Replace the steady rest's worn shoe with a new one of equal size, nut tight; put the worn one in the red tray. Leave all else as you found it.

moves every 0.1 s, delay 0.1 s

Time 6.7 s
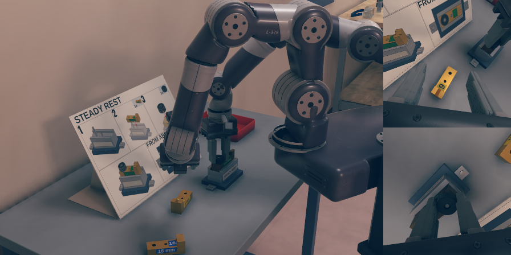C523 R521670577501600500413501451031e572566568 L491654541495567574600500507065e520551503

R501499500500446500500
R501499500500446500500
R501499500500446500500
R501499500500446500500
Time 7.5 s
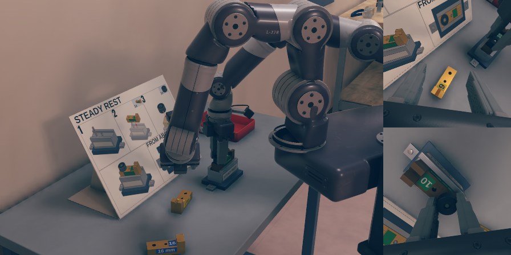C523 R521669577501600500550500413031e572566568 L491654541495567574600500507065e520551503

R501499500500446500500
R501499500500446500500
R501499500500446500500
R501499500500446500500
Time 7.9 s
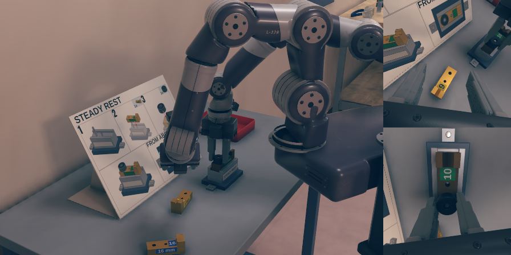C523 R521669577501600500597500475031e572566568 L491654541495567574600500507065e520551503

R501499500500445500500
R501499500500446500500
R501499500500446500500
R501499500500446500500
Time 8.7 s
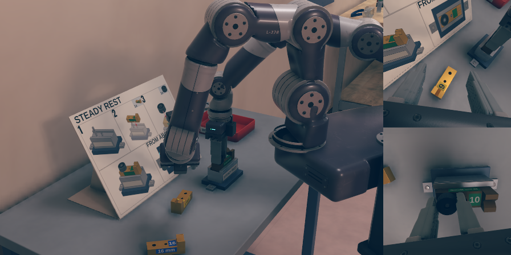C523 R521669577501600500539500592031e572566568 L491654541495567574600500507065e520551503

hold
R501499500500524500510
R501499500500547500509
R501499500500557500500
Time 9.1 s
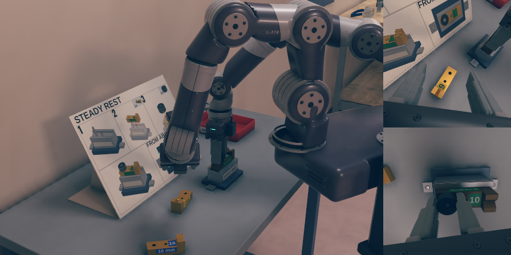C523 R521669577500600500549500587033e572566568 L491654541495567574600500507065e520551503

R502499499500557500500
R502499499500557500500
R502499500500557500500
R501499500500557500500
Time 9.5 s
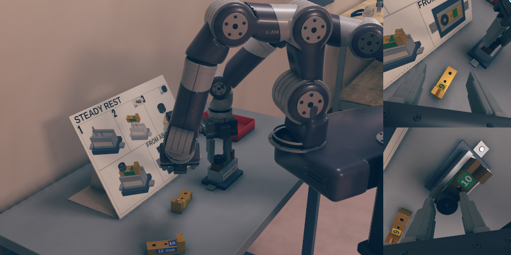C523 R521669577500600500597500523040e572566568 L491654541495567574600500507065e520551503

R501499500500557500500
R501499499500557500500
R501499500500558500500
R501499500500558500500
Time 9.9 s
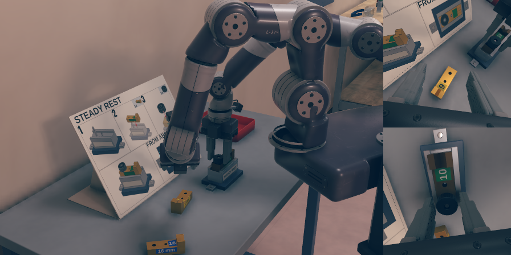C523 R521669577500600500583500444040e572566568 L491654541495567574600500507065e520551503

R502499500499557500500
R502499499499557500500
R502500500500557500500
R501500500500557500500
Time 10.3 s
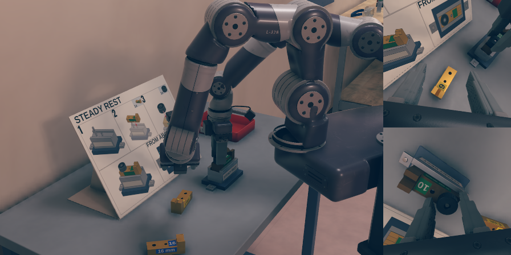C523 R521669577500600500513500401040e572566568 L491654541495567574600500507065e520551503

R501499499500557500500
R501499499500557500500
R501499500500557500500
R501499500500557500500
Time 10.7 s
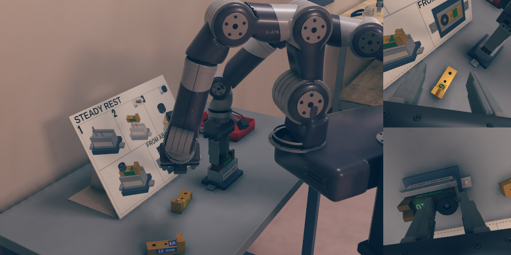C523 R521669576501600500435501424040e572566568 L491654541495567574600500507065e520551503

R501499500500557500500
R501499500500557501500
R502499500500557501500
R502499500500557500500
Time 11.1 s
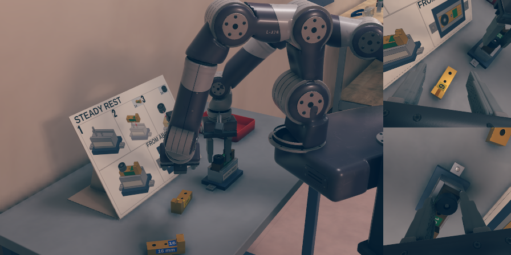C523 R521669577501600500400501497040e572566568 L491654541495567574600500507065e520551503

R501499499500557500500
R501499499500557500500
R501499500500557501500
R502499500500557500500
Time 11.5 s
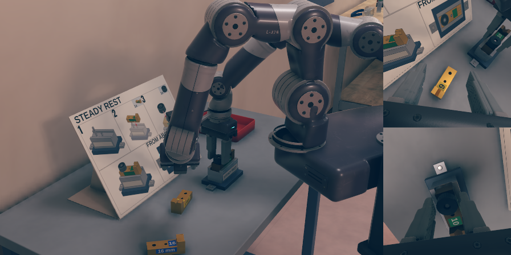C523 R521669576501600500431501572040e572566568 L491654541495567574600500507065e520551503

R502499500500553500500
R501499500500534500500
R501499500500513500500
hold
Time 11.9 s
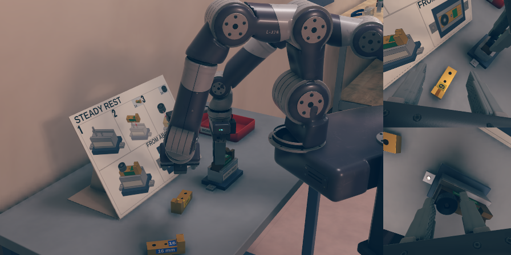C523 R521669577501600500494500600040e572566568 L491654541495567574600500507065e520551503

hold
R501499499500476500460
R501499499500453501500
R501499500500444501500
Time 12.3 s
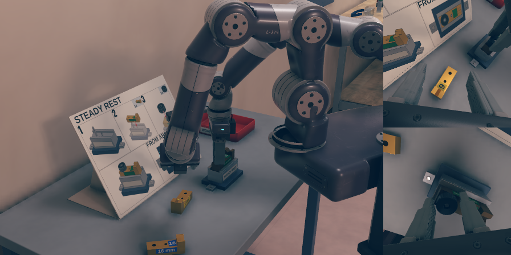C523 R521669577501600500484501599035e572566568 L491654541495567574600500507065e520551503

R501500500500443500500
R501500500501442500500
R501500500500443500500
R501500500500443500500
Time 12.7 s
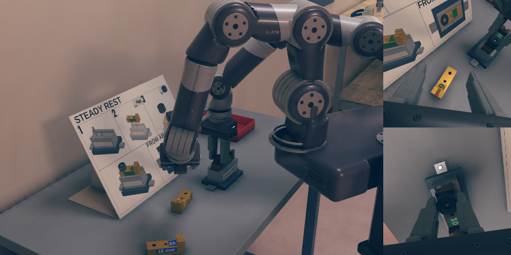C523 R521669577501600500416501554031e572566568 L491654541495567574600500507065e520551503

R501500500500443500500
R501500500500443500500
R501500500500443500500
R501500500500443500500
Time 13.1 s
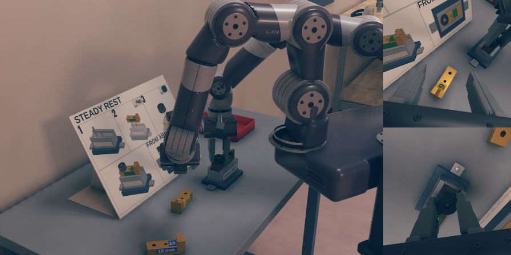C523 R521669577501600500403501475031e572566568 L491654541495567574600500507065e520551503

R501499500500443500500
R501499500500443500500
R501499500500442500500
R501499500500443500500
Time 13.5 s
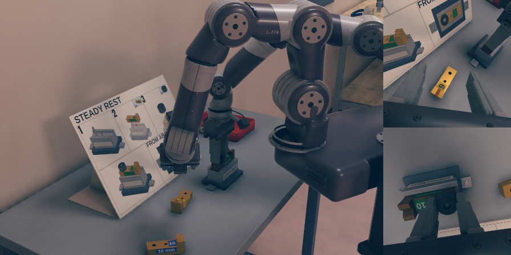C523 R521669577501600500454500411031e573566568 L491654541495567574600500507065e520551503

R501499500500443500500
R501500500500443500500
R501500500500442500500
R501500500500443500500
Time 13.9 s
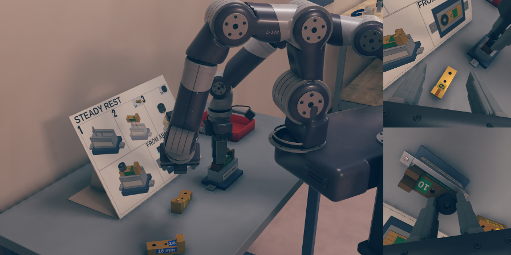C523 R521669577501600500535500406031e573566568 L491654541495567574600500507065e520551503

R501500500500443500500
R501500500500443500500
R501500500500443500500
R501500500500443500500
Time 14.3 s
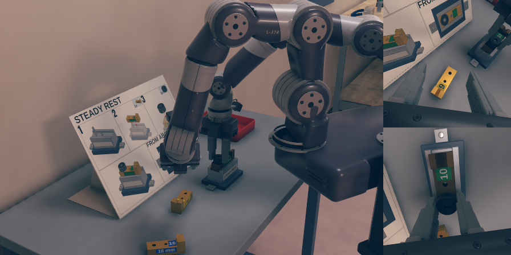C523 R521669577501600500593499463031e573566568 L491654541495567574600500507065e520551503

R501499500500442500500
R501499500500443500500
R501499500500443500500
R501499500500442500500
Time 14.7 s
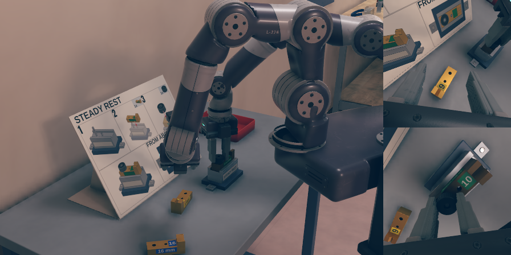C523 R521669577501600500590500544031e573566568 L491654541495567574600500507065e520551503

R501499500500447500500
R501499500500466500500
hold
hold
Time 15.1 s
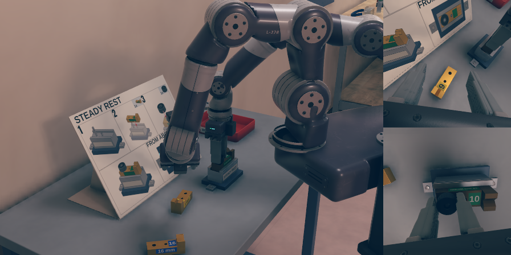C523 R521669577501600500540500592031e573566568 L491654541495567574600500507065e520551503

R501500500500500500500
Re497496499
hold
hold
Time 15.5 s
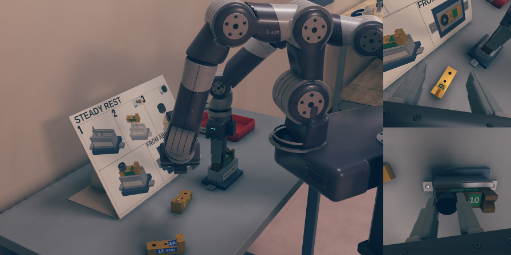C523 R521669577501600500538500593031e573566568 L491654541495567574600500507065e520551503

R501500500500523500510
R501500500500546500509
R501499500500557500500
R502499499500558500500
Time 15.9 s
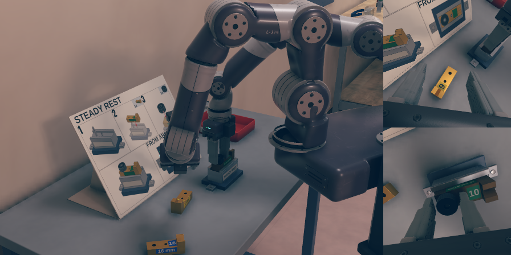C523 R521669577501600500572500569040e572566568 L491654541495567574600500507065e520551503

R502499499500558500500
R502499500500557500500
R501499500500557500500
R501499500500557500500
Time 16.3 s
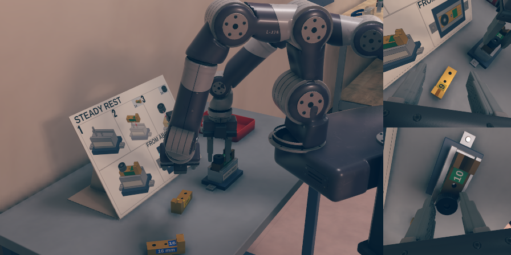C523 R521669577500600500600500492040e573566568 L491654541495567574600500507065e520551503

R501499499500557500500
R501499500500557500500
R501499500500557500500
R502499500500557500500
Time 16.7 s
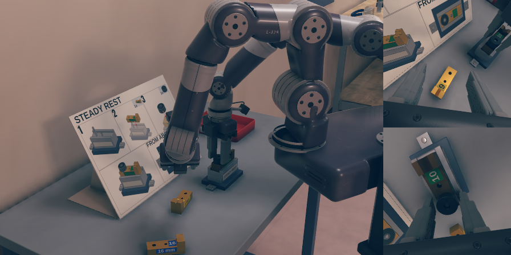C523 R521669577500600500561500421040e573566568 L491654541495567574600500507065e520551503

R502499499500557500500
R501499499499557500500
R501499500499557500500
R501499500500558500500
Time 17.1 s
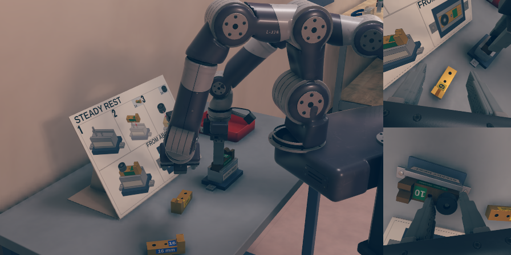C523 R521669576500600500482500402040e573566568 L491654541495567574600500507065e520551503

R502499500500557500500
R502499500500557500500
R501500500500557500500
R501500499500557500500
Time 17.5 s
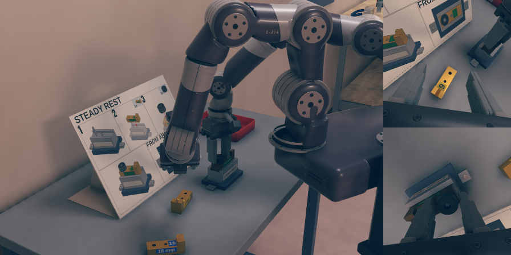C523 R521669577501600500415501447040e573566568 L491654541495567574600500507065e520551503

R501499499500557500500
R501499500500557501500
R501499500500557501500
R502499500500557500500
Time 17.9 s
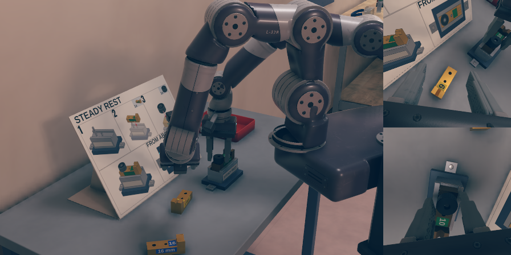C523 R521669577501600500404501528040e573567568 L491654541495567574600500507065e520551503

R502499500500557500500
R501499500500558500500
R501499499500557500500
R501499499500553500500
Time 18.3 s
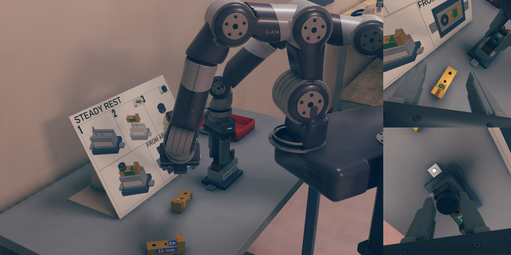C523 R521669577501600500456501590040e573567568 L491654541495567574600500507065e520551503

R501499500500534501500
Re496497499
R501499500501502500500
hold
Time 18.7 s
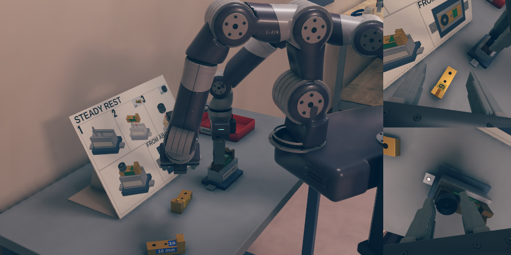C523 R521669577500600500495500600040e573566568 L491654541495567574600500507065e520551503

hold
R501499500500476500460
R502499500500453500500
R502499500500443500500
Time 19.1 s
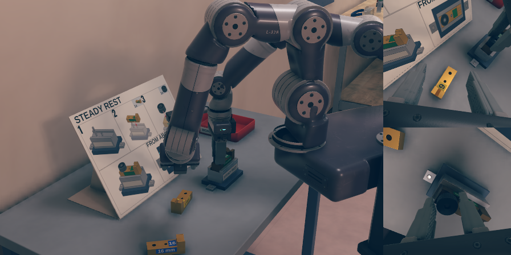C523 R521669577501600500474500596030e573566568 L491654541495567574600500507065e520551503

R502499500500443500500
R502499500500443500500
R502499500500443500500
R502499500500442500500
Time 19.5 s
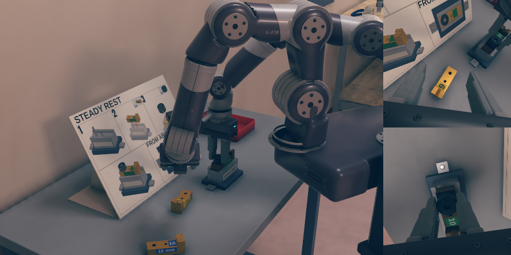C523 R521669577500600500411500546030e573566568 L491654541495567574600500507065e520551503

R501499500500442500500
R501499500500443500500
R501499500500443500500
R501499500500443500500
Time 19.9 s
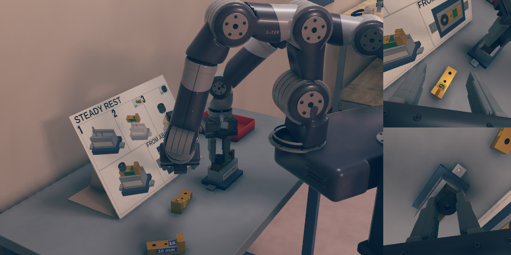C523 R521669577500600500407500464030e573566568 L491654541495567574600500507065e521551503

R501499500500443500500
R501499500500443500500
R501499500500443500500
R501499500500442500500
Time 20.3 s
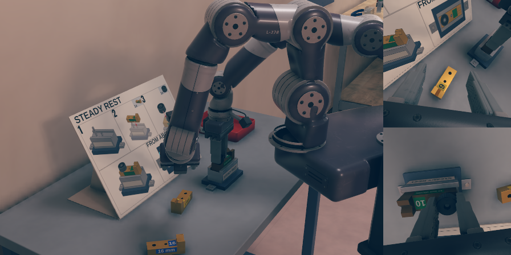C523 R521669577501600500464500407030e573566568 L491654541495567574600500507065e520551503

R501499500500443500500
R501499500500443500500
R501499500500443500500
R501499500500442500500
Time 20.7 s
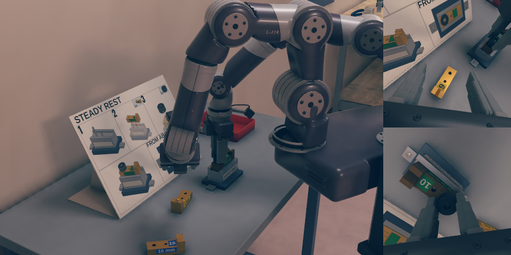C523 R521669577501600499545499411030e573566568 L491654541495567574600500507065e520551503

R501499499500443500500
R501499499500443501500
R501499499500443501500
R501499499500443500500
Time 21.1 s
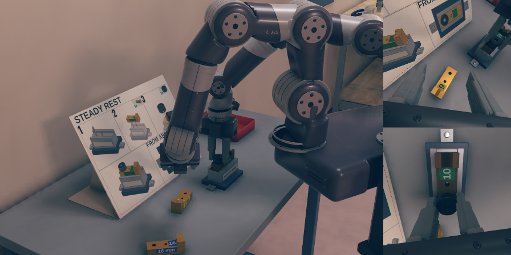C523 R521669577501600500596499473030e573566568 L491654541495567574600500507065e520551503

R501499499500442500500
R501499499500442501500
R501499499500443501500
R501499499500443500500
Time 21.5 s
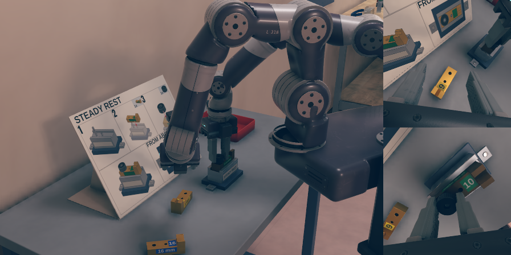C523 R521669577501600500584499554030e573567568 L491654541495567574600500507065e520551503

R502499499500447500500
R502499499500466501500
hold
R502499500500498500500
